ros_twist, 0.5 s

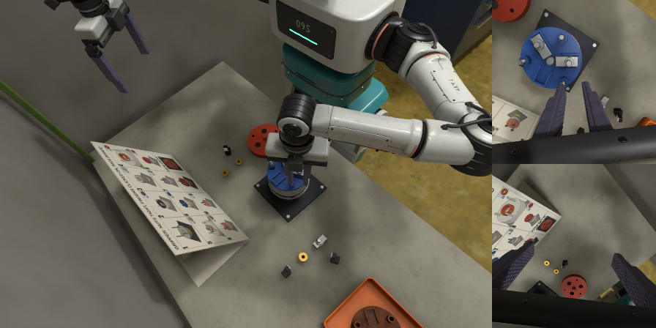R 541 -225 362, 0 0 -100, -82 -58 0, 128. L 412 233 171, 0 -1 -100, -60 80 0, 27. Base. Camera 654 481 866, -22 -47 -86, -74 65 -16

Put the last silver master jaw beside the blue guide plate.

right_twist: {linear: {x: 0.000, y: 0.000, z: 0.000}, angular: {x: 0.00, y: 0.00, z: 0.00}}
right_gripper: {position: 0.128}
left_twist: {linear: {x: 0.062, y: 0.153, z: -0.067}, angular: {x: 0.00, y: 0.01, z: -0.70}}
left_gripper: {position: 0.027}
cmd_vel: {linear: {x: 0.000, y: 0.000}, angular: {z: 0.000}}
